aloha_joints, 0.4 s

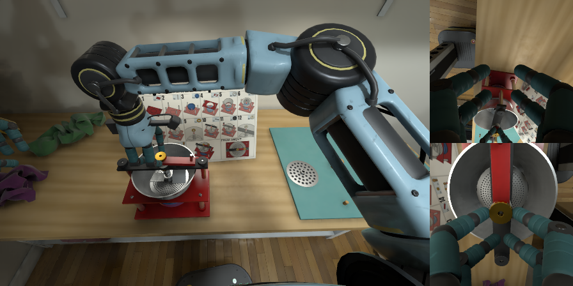R joints 111 -4 -96 79 -69 88 89, 404 104 1069, 2 -3 -100, -99 13 -2, 25, tips 19 -21 131, 19 20 131, -19 10 128, -19 -9 127. L joints 113 82 -90 103 -72 107 29, 406 384 1125, 1 -17 -98, 100 5 0, 28, tips 18 23 130, 19 -21 129, -19 -20 130, -19 21 130. Torso joints 714. Base. Camera 130 -9 1411, 64 -11 -76, -16 -99 0
[1.978, 1.428, -1.574, 1.801, -1.256, 1.864, 0.501, 0.25, 0.018, 0.023, 0.130, 0.019, -0.021, 0.129, -0.019, -0.020, 0.130, -0.019, 0.021, 0.130, 1.941, -0.068, -1.684, 1.381, -1.206, 1.534, 1.547, 0.22, 0.019, -0.021, 0.131, 0.019, 0.020, 0.131, -0.019, 0.010, 0.128, -0.019, -0.009, 0.127, 0.714, 0.000, 0.000, 0.000]

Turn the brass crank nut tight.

[1.956, 1.243, -1.563, 2.020, -1.275, 1.737, 1.409, 0.35, 0.018, 0.028, 0.132, 0.019, -0.028, 0.131, -0.019, -0.027, 0.131, -0.019, 0.028, 0.131, 1.991, 0.119, -1.596, 1.543, -1.177, 1.511, 1.557, 0.45, 0.019, -0.033, 0.131, 0.019, 0.034, 0.131, -0.019, 0.032, 0.131, -0.019, -0.032, 0.131, 0.714, 0.000, 0.000, 0.000]
